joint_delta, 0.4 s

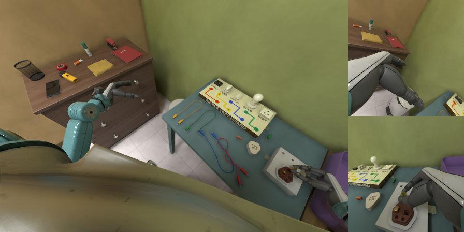R joints -25 25 36 98 89 -48 -1, 344 -444 79, 41 67 -62, 85 -52 0, 2, tips 15 35 125, 16 59 125, 7 45 64. L joints -16 14 26 131 40 -49 64, 429 340 219, 68 -63 -39, -65 -76 9, 96, tips 15 12 123, 21 -106 124, 4 -106 125. Torso joints 387. Base. Camera 109 22 617, 51 17 -84, 32 -95 0

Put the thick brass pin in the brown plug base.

R514491490467509503462501t500499500i500501500m500500500 B500500500
